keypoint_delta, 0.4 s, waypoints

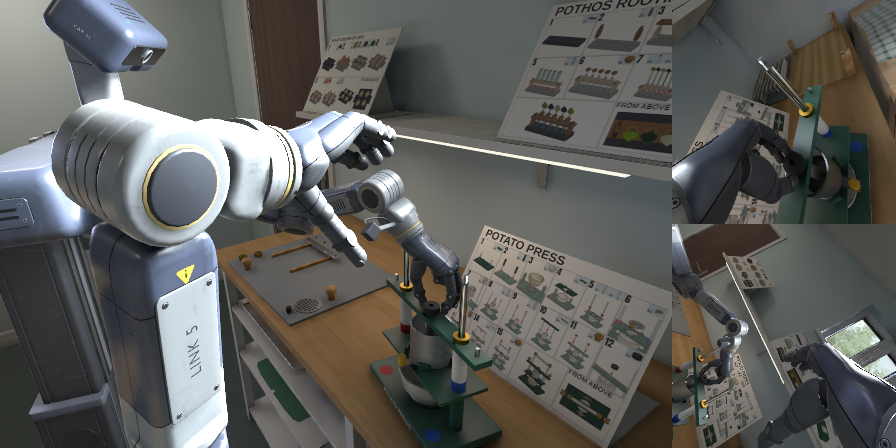R 17 136 401, 57 71 41, 14 -58 81, 96, tips 15 -12 123, 21 106 124, 4 106 125, -13 107 122, -28 104 102. L 163 443 690, 1 100 1, -86 0 51, 25, tips 15 -27 125, 22 -69 126, 6 -65 125, -10 -40 65, -22 -39 57. Base. Camera 675, -2 37 93, 100 6 0

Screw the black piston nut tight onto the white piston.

R498499500501500500501500500 L494501494510500492485500506t501500500i502515496m500500499r500500501l501500502 B500500500
